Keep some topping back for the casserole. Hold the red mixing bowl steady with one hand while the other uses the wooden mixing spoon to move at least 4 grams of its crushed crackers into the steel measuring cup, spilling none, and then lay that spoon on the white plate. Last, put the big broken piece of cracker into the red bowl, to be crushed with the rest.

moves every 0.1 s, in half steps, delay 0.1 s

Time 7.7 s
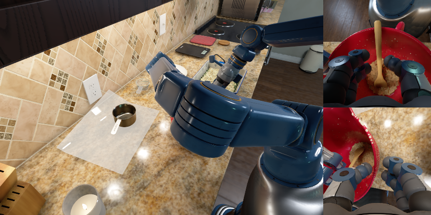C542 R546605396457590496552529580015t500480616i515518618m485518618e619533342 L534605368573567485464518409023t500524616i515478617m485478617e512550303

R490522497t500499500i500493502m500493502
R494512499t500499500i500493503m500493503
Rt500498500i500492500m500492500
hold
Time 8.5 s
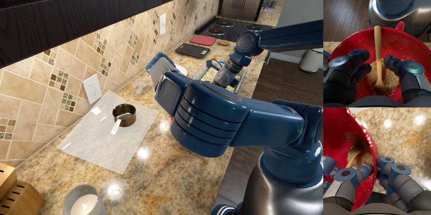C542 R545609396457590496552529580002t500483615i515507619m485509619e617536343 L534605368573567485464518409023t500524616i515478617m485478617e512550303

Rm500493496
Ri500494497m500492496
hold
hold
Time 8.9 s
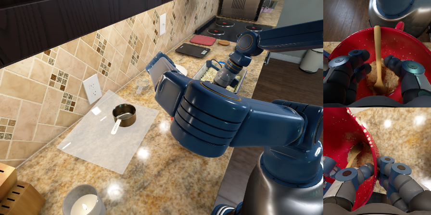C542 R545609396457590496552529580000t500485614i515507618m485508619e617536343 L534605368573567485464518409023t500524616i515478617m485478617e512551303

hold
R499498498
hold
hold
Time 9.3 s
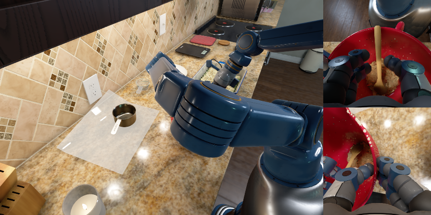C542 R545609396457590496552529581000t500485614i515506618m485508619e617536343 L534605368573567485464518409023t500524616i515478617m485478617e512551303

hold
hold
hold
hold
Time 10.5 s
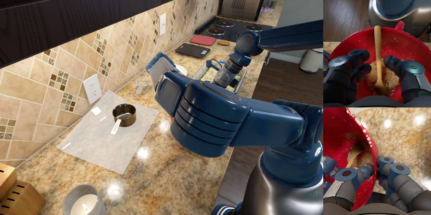C542 R545609396457590496552529581000t500485614i515506618m485508619e617536343 L534605368573567485464518409023t500524616i515478617m485478617e512551303

hold
hold
hold
hold
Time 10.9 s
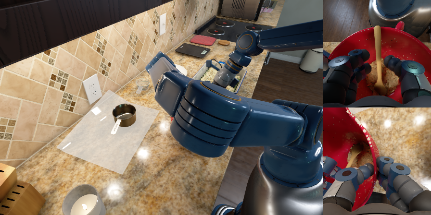C542 R545609396457590496552529581000t500485614i515506618m485508619e617536343 L534605368573567485464518409023t500524616i515478617m485478617e512551303

hold
hold
hold
hold
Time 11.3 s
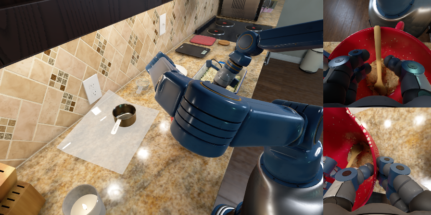C542 R545609396457590496552529581000t500485614i515506618m485508619e617536343 L534605368573567485464518409023t500524616i515478617m485478617e512551303

hold
hold
hold
hold
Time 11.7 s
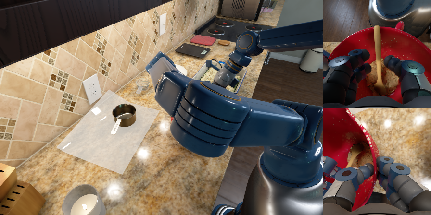C542 R545609396457590496552529581000t500485614i515506618m485508619e617536343 L534605368573567485464518409023t500524616i515478617m485478617e512551303

hold
hold
hold
hold
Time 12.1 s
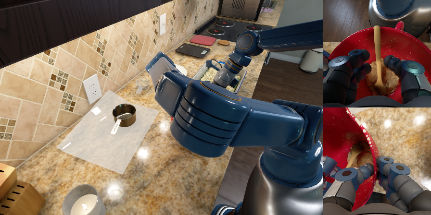C542 R545609396457590496552529581000t500485614i515506618m485508619e617536343 L534605368573567485464518409023t500524616i515478617m485478617e512551303

hold
hold
hold
hold
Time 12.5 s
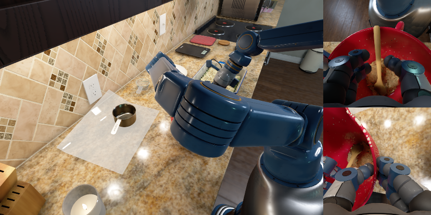C542 R545609396457590496552529581000t500485614i515506618m485508619e617536343 L534605368573567485464518409023t500524616i515478617m485478617e512551303

hold
hold
hold
hold
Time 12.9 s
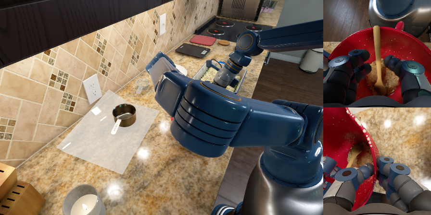C542 R545609396457590496552529581000t500485614i515506618m485508619e617536343 L534605368573567485464518409023t500524616i515478617m485478617e512551303

hold
Rt500506497m500492495
hold
hold
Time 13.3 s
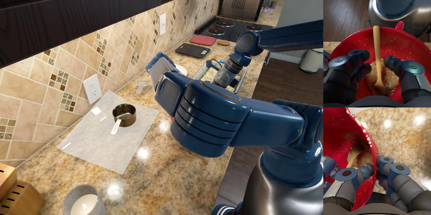C542 R545609396457590496552529581000t500485615i515506618m485508619e617536343 L534605368573567485464518409023t500524616i515478617m485478617e512551303

hold
hold
hold
hold
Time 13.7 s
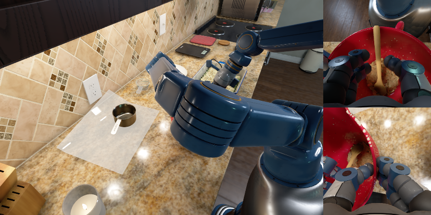C542 R545609396457590496552529581000t500485615i515506618m485508619e617536343 L534605368573567485464518409023t500524616i515478617m485478617e512551303

hold
hold
hold
hold
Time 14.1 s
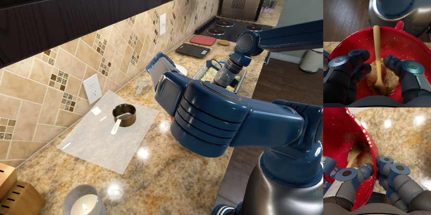C542 R545609396457590496552529581000t500485615i515506618m485508619e617536343 L534605368573567485464518409023t500524616i515478617m485478617e512551303

hold
hold
hold
hold
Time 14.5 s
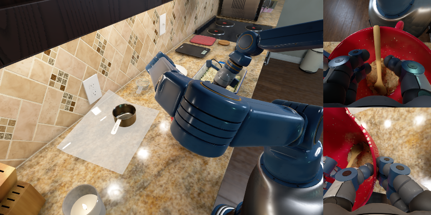C542 R545609396457590496552529581000t500485615i515506618m485508619e617536343 L534605368573567485464518409023t500524616i515478617m485478617e512551303

hold
hold
hold
hold
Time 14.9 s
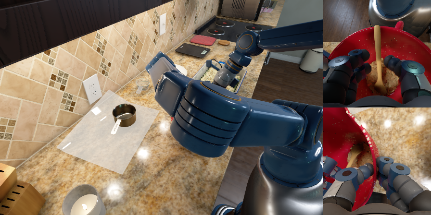C542 R545609396457590496552529581000t500485615i515506618m485508619e617536343 L534605368573567485464518409023t500524616i515478617m485478617e512551303

hold
hold
hold
hold
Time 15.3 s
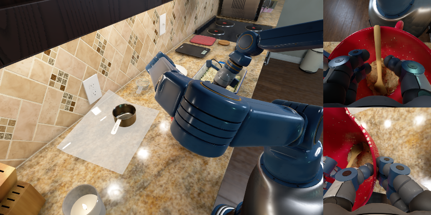C542 R545609396457590496552529581000t500485615i515506618m485508619e617536343 L534605368573567485464518409023t500524616i515478617m485478617e512551303

hold
hold
hold
hold
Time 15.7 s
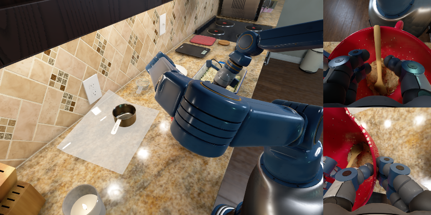C542 R545609396457590496552529581000t500485615i515506618m485508619e617536343 L534605368573567485464518409023t500524616i515478617m485478617e512551303

hold
hold
hold
hold
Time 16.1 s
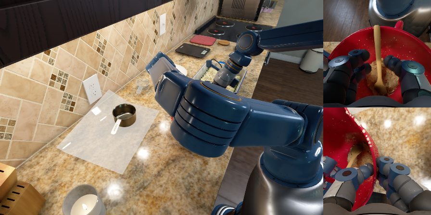C542 R545609396457590496552529581000t500485615i515506618m485508619e617536343 L534605368573567485464518409023t500524616i515478617m485478617e512551303

hold
hold
hold
hold
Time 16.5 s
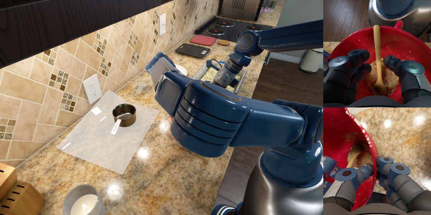C542 R545609396457590496552529581000t500485615i515506618m485508619e617536343 L534605368573567485464518409023t500524616i515478617m485478617e512551303

hold
hold
hold
hold
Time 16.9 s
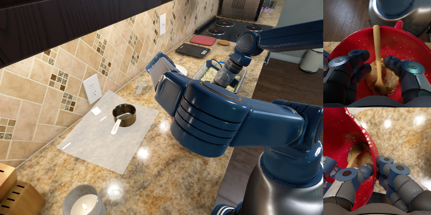C542 R545609396457590496552529581000t500485615i515506618m485508619e617536343 L534605368573567485464518409023t500524616i515478617m485478617e512551303

hold
hold
hold
hold
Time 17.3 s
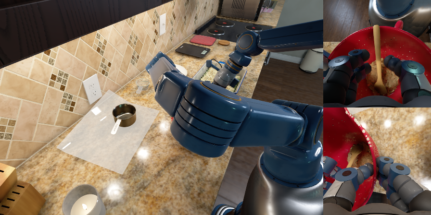C542 R545609396457590496552529581000t500485615i515506618m485508619e617536343 L534605368573567485464518409023t500524616i515478617m485478617e512551303

hold
hold
hold
hold
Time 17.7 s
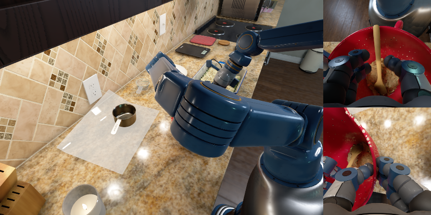C542 R545609396457590496552529581000t500485615i515506618m485508619e617536343 L534605368573567485464518409023t500524616i515478617m485478617e512551303

hold
hold
hold
hold
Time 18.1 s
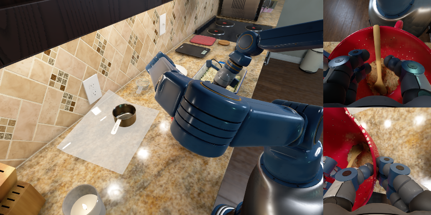C542 R545609396457590496552529581000t500485615i515506618m485508619e617536343 L534605368573567485464518409023t500524616i515478617m485478617e512551303

hold
hold
hold
hold
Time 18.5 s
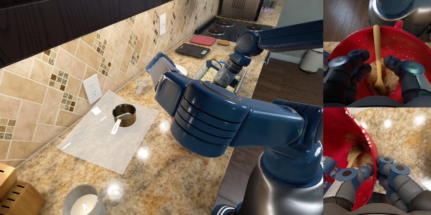C542 R545609396457590496552529581000t500485615i515506618m485508619e617536343 L534605368573567485464518409023t500524616i515478617m485478617e512551303

hold
hold
hold
hold
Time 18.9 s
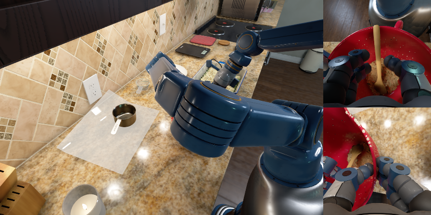C542 R545609396457590496552529581000t500485615i515506618m485508619e617536343 L534605368573567485464518409023t500524616i515478617m485478617e512551303

hold
hold
hold
hold
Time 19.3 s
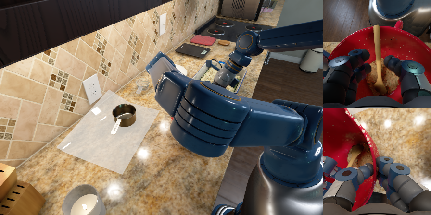C542 R545609396457590496552529581000t500485615i515506618m485508619e617536343 L534605368573567485464518409023t500524616i515478617m485478617e512551303

hold
hold
hold
hold
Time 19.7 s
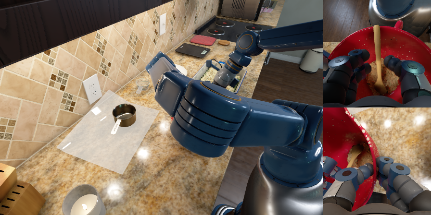C542 R545609396457590496552529581000t500485615i515506618m485508619e617536343 L534605368573567485464518409023t500524616i515478617m485478617e512551303

hold
hold
hold
hold
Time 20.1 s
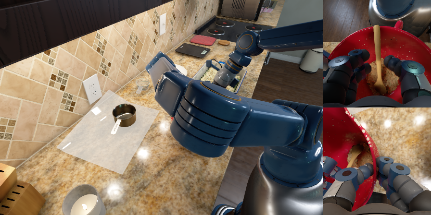C542 R545609396457590496552529581000t500485615i515506618m485508619e617536343 L534605368573567485464518409023t500524616i515478617m485478617e512551303

hold
hold
hold
hold
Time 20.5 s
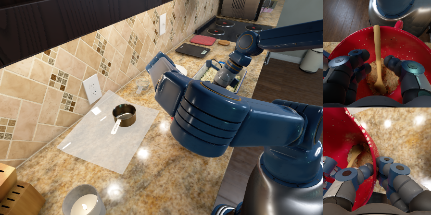C542 R545609396457590496552529581000t500485615i515506618m485508619e617536343 L534605368573567485464518409023t500524616i515478617m485478617e512551303

hold
hold
hold
hold
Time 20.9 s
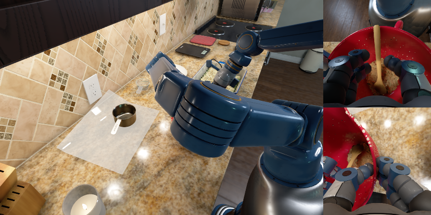C542 R545609396457590496552529581000t500485615i515506618m485508619e617536343 L534605368573567485464518409023t500524616i515478617m485478617e512551303

hold
hold
hold
hold
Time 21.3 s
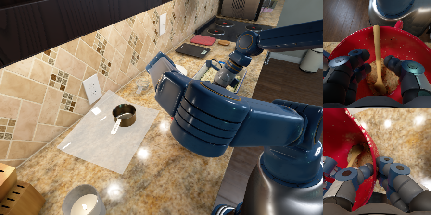C542 R545609396457590496552529581000t500485615i515506618m485508619e617536343 L534605368573567485464518409023t500524616i515478617m485478617e512551303

hold
hold
hold
hold
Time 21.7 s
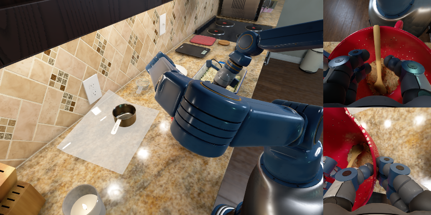C542 R545609396457590496552529581000t500485615i515506618m485508619e617536343 L534605368573567485464518409023t500524616i515478617m485478617e512551303

hold
hold
hold
hold
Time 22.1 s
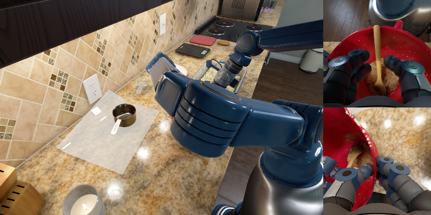C542 R545609396457590496552529581000t500485615i515506618m485508619e617536343 L534605368573567485464518409023t500524616i515478617m485478617e512551303

hold
hold
hold
hold
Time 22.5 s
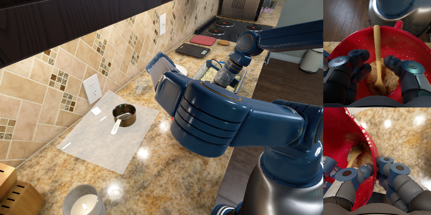C542 R545609396457590496552529581000t500485615i515506618m485508619e617536343 L534605368573567485464518409023t500524616i515478617m485478617e512551303

hold
hold
hold
hold
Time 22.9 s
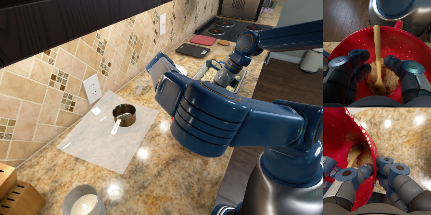C542 R545609396457590496552529581000t500485615i515506618m485508619e617536343 L534605368573567485464518409023t500524616i515478617m485478617e512551303

hold
hold
hold
hold
